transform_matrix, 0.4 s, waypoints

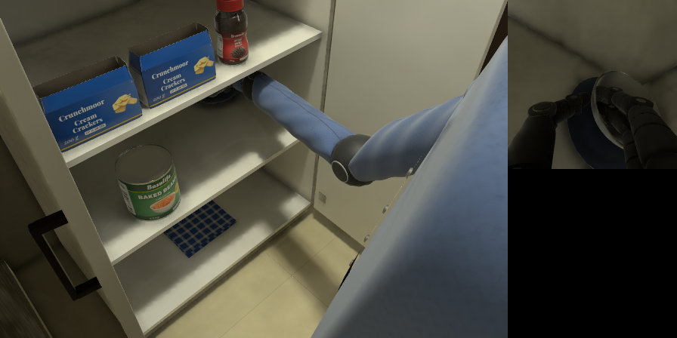R 1148 -427 510, 81 -4 -58, 22 -90 37, 4, tips 0 -14 175, 15 13 177, -15 12 178. Camera 40 305 1383, 54 -47 -70, -68 -74 -3
matrix: 0.540 0.221 0.812 1.148 0.433 -0.901 -0.042 -0.427 0.722 0.374 -0.582 0.510; gripper: 0.004; thumb: 0.000 -0.014 0.175; index: 0.015 0.013 0.177; middle: -0.015 0.012 0.178

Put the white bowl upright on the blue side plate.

matrix: 0.540 0.222 0.812 1.148 0.432 -0.901 -0.042 -0.426 0.722 0.374 -0.582 0.510; gripper: 0.009; thumb: 0.000 -0.018 0.175; index: 0.015 0.016 0.177; middle: -0.015 0.015 0.178
